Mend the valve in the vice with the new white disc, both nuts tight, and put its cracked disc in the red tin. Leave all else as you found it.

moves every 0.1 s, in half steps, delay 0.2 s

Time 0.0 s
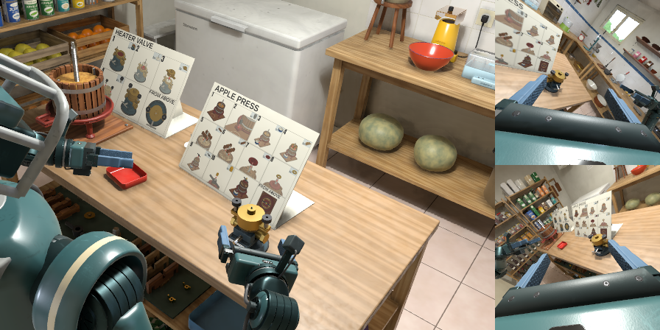C535 R513664430487518598596527508110e489718351 L445667492598516515520458411110e324688494

hold
R500494500 L500494500
R500480500e502482499 L500480500e500482500
R500464500e500464500 L500464500e500464500
R500456500e500456500 L500456500e500456500
R500456500e500456500 L500456500e500456500
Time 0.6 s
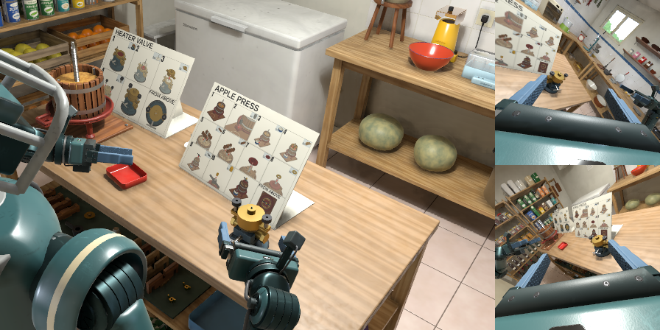C535 R513660430487518598596527508110e489714351 L445662492598516515520458411110e324684494

R500464500e494460501 L500464500e499460498
R500478500e491474500 L500478500e498474496
hold
hold
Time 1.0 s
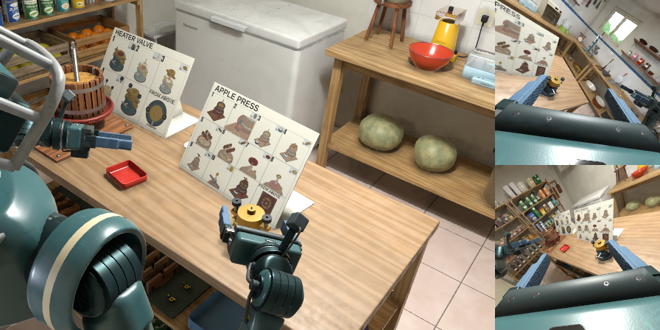C535 R513652430487518598596527508110e488706351 L445654492598516515520458411110e324675494

hold
hold
hold
B501500498
B504502490
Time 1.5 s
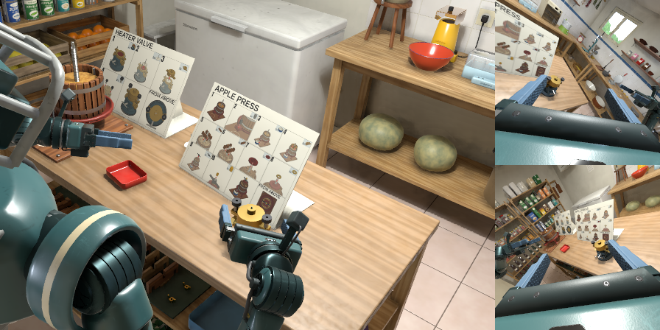C535 R513652430487518598596527508110e488706351 L445655492598516515520458411110e324675494

B509503478
B515505465
B520506454
R501500502 B524507445
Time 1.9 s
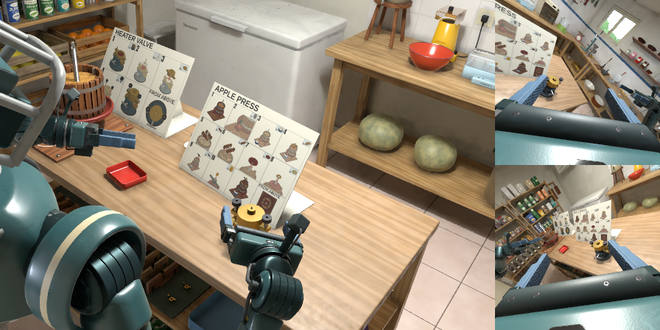C535 R514652427492518598596527503110e486706349 L450654492598516510516458411110e331675502

L500500500 B527508438
B529509432
B531509427
B532509425
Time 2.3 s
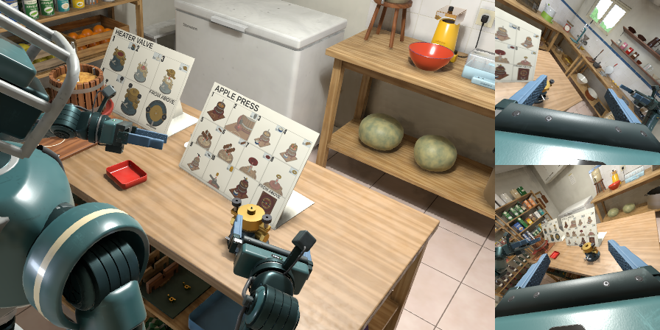C535 R521652418509518598595527486110e479706346 L469654493598516492500458409110e355675525

B532509426
B531509428
B529508432
B526508439
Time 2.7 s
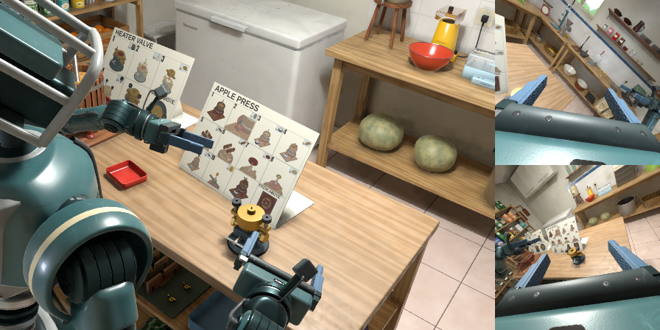C535 R527652404532518593589527465110e470706343 L494654489594516470479458412110e390675546

B522507447
B518506457
B514504467
B509503479
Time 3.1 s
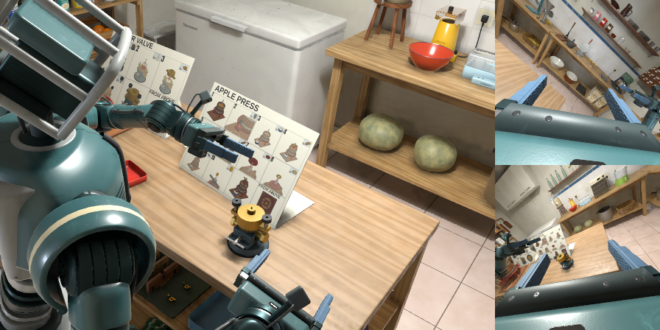C535 R529652392548518586582527449110e462706343 L512655482587516454463458417110e418675556

B503501491
hold
hold
hold
